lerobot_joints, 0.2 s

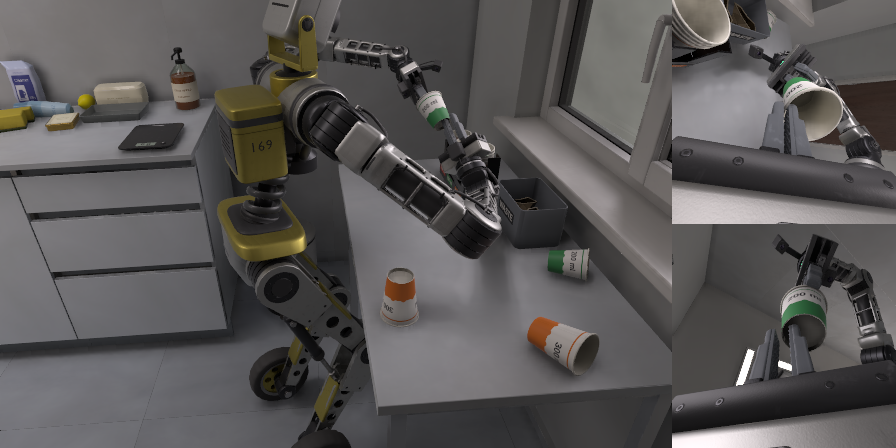R joints 46 45 -73 97 26 59 -17, 421 -49 1011, 7 79 60, -49 55 -67, 14. L joints 96 54 -99 104 -27 47 -10, 428 54 1018, -6 -91 -41, -49 -33 80, 4. Torso joints 353. Base. Camera -296 -1024 1431, 33 79 -51, 92 -40 -4
{"right_j1.pos": 45.9, "right_j2.pos": 45.0, "right_j3.pos": -73.2, "right_j4.pos": 96.7, "right_j5.pos": 26.1, "right_j6.pos": 58.8, "right_j7.pos": -16.8, "right_grip.pos": 12, "left_j1.pos": 96.4, "left_j2.pos": 53.7, "left_j3.pos": -98.9, "left_j4.pos": 104.1, "left_j5.pos": -26.7, "left_j6.pos": 46.6, "left_j7.pos": -10.2, "left_grip.pos": 3, "t1.pos": 353.2, "forward.pos": 0.0, "left.pos": 0.0, "turn_left.pos": 0.0}

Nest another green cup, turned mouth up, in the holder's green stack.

{"right_j1.pos": 45.8, "right_j2.pos": 45.0, "right_j3.pos": -73.2, "right_j4.pos": 96.5, "right_j5.pos": 26.0, "right_j6.pos": 59.0, "right_j7.pos": -16.9, "right_grip.pos": 13, "left_j1.pos": 96.5, "left_j2.pos": 53.8, "left_j3.pos": -98.9, "left_j4.pos": 104.2, "left_j5.pos": -26.6, "left_j6.pos": 46.5, "left_j7.pos": -10.1, "left_grip.pos": 0, "t1.pos": 353.2, "forward.pos": -0.1, "left.pos": 0.0, "turn_left.pos": 0.0}
